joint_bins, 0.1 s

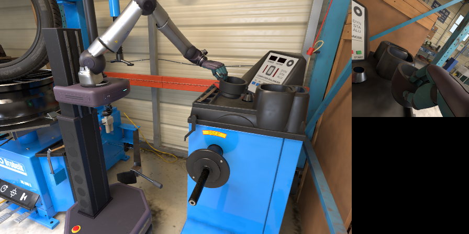R joints -25 46 31 89 77 -58 -49, 599 357 1070, 42 8 -91, 88 -27 38, 2, tips 19 40 123, 23 61 126, 6 53 125, -12 59 121, -26 71 109. Torso joints 771. Camera 786 -745 1304, -36 85 -38, 92 38 0

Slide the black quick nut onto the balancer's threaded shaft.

135 125 132 125 145 127 119 0 128 128 128 128 128 128 128 128 128 128 128 128 128 128 128 128
